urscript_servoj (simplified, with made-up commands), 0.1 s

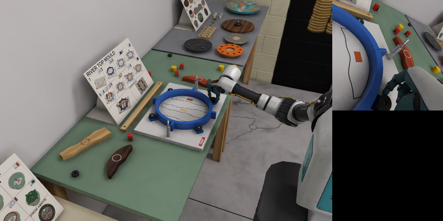R joints 20 46 74 23 -66 36, 479 -624 51, -1 0 -100, 71 -70 -1, 19, tips 9 23 124, 21 69 126, 7 45 66, -10 41 59, -22 40 54. Torso joints 371. Base. Camera 203 648 970, 31 -72 -61, -92 -39 -1
servoj([0.3429, 0.8049, 1.2875, 0.3927, -1.1580, 0.6294])
rq_move(205)
set_thumb([0.009, 0.023, 0.124])
set_index([0.021, 0.069, 0.126])
set_middle([0.007, 0.045, 0.066])
set_ring([-0.010, 0.041, 0.059])
set_little([-0.022, 0.040, 0.054])
set_torso([0.371])
set_base([0.000, 0.000, 0.0000])

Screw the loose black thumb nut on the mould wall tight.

rq_move(233)
set_thumb([-0.004, 0.031, 0.124])
set_index([0.033, 0.062, 0.126])
set_middle([0.007, 0.045, 0.067])
set_ring([-0.010, 0.041, 0.060])
set_little([-0.021, 0.040, 0.056])
set_base([0.000, 0.000, -0.0003])
